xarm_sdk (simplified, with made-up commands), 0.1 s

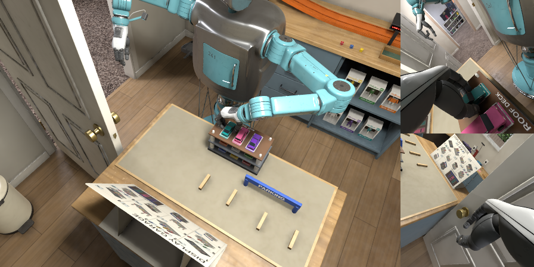R 472 -249 1111, 0 0 -100, 90 43 0, 10, tips 15 29 124, 15 65 125, 7 43 74. L 415 240 1003, 0 0 -100, -6 100 0, 33, tips 16 -22 125, 21 -70 125, 4 -69 124. Base. Camera 1045 565 1910, -48 -35 -81, -62 79 2
right.set_servo_cartesian([472.3, -249.5, 1111.0, -179.9, 0.0, 115.7])
right.set_gripper_position(92)
right.move_thumb(15.1, 28.6, 124.3)
right.move_index(15.0, 64.7, 125.4)
right.move_middle(6.5, 43.3, 73.9)
left.set_servo_cartesian([414.7, 239.8, 1002.6, -179.8, 0.2, -176.6])
left.set_gripper_position(291)
left.move_thumb(15.7, -21.8, 124.7)
left.move_index(20.8, -70.3, 125.0)
left.move_middle(4.3, -69.1, 124.4)
base.move(0.0, 0.0, 0.0)

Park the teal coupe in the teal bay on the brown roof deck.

right.set_servo_cartesian([472.5, -249.6, 1110.9, -179.9, 0.0, 115.7])
right.set_gripper_position(93)
right.move_thumb(15.0, 28.7, 124.0)
right.move_index(15.6, 64.3, 125.4)
right.move_middle(6.4, 43.5, 73.5)
left.set_servo_cartesian([414.7, 239.8, 1003.6, -179.9, 0.1, -176.6])
left.set_gripper_position(329)
left.move_thumb(15.7, -21.8, 123.8)
left.move_index(20.8, -71.0, 125.0)
left.move_middle(4.3, -75.7, 125.9)
